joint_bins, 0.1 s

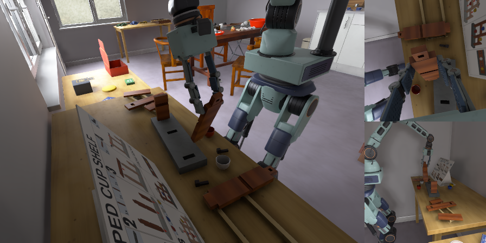R joints -21 34 -17 91 32 63 78, 532 169 227, -9 31 -95, 100 5 -8, 52. Torso joints 382. Base. Camera 824 525 459, -43 -73 -54, -84 54 -5

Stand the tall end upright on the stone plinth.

147 127 135 134 151 128 108 78 128 128 128 128
